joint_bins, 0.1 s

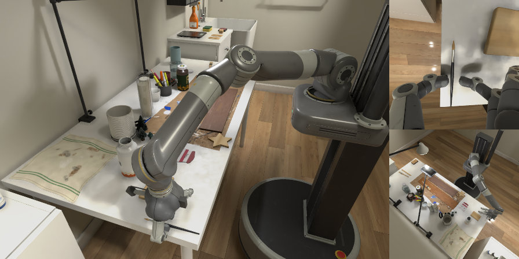R joints -34 78 55 53 148 -94 15, 472 570 11, 1 -13 -99, 4 -99 13, 20, tips 0 -23 158, 30 122 160, 0 20 160, -30 119 162. Torso joints 691. Camera 248 969 657, 27 -78 -56, -94 -33 -1

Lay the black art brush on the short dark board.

128 129 128 128 127 129 128 34 128 128 128 128 128 128 128 128 128 128 128 128 128
